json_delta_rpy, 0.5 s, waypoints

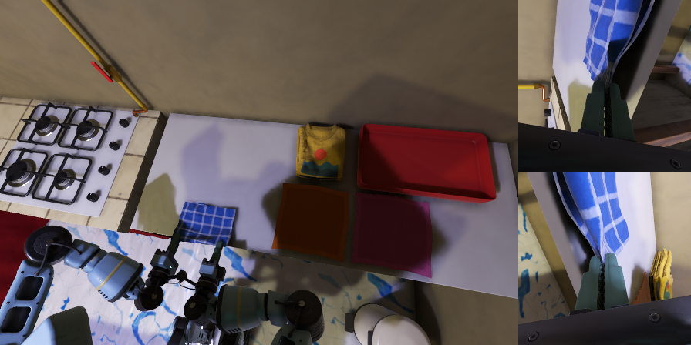R 472 -80 36, 91 1 -41, 41 -1 91, 3. L 475 85 31, 91 0 -41, -41 0 -91, 4. Base. Camera 455 -320 898, 33 16 -93, 16 -98 -11

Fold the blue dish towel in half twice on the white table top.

{"right": {"position": {"x": 39.3, "y": -0.5, "z": 52.2}, "rotation": {"roll": -0.1, "pitch": 14.5, "yaw": 0.0}}, "left": {"position": {"x": 38.3, "y": 1.0, "z": 52.5}, "rotation": {"roll": -0.2, "pitch": 14.3, "yaw": 0.0}}, "base": {"forward": 0.0, "left": 0.1, "turn_left": 0.0}}
